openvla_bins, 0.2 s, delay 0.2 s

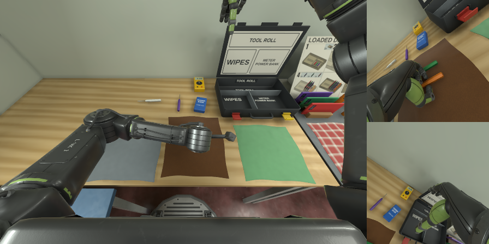R 139 -314 412, 0 61 79, 0 -79 61, 96, tips 15 -12 123, 21 106 124, 4 106 125, -13 107 122, -28 104 102. L 54 79 577, 0 60 80, 4 80 -60, 10, tips 17 -29 106, 18 -64 107, 6 -44 67, -10 -41 59, -22 -41 54. Base. Head 0 52. Camera 504, 0 -61 -79

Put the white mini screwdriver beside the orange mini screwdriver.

128 128 128 128 128 128 255 128 128 128 128 128 128 128 128 128 128 128 128 128 128 128 123 115 120 128 128 128 24 128 128 128 128 128 128 128 128 130 128 129 129 128 129 129 128 128 128 128 128
